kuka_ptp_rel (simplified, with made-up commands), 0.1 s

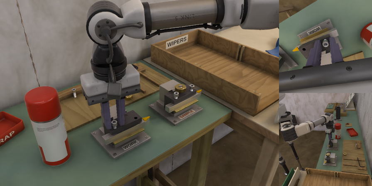R joints 69 104 -86 119 -77 86 74, 655 -59 886, 1 0 -100, 40 92 0, 19. Torso joints 556. Base. Camera 291 246 1267, 57 -61 -55, -74 -67 -2

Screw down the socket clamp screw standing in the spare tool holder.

PTP_REL {A1 -0.09, A2 -1.00, A3 0.56, A4 0.04, A5 -0.63, A6 0.97, A7 -11.85}
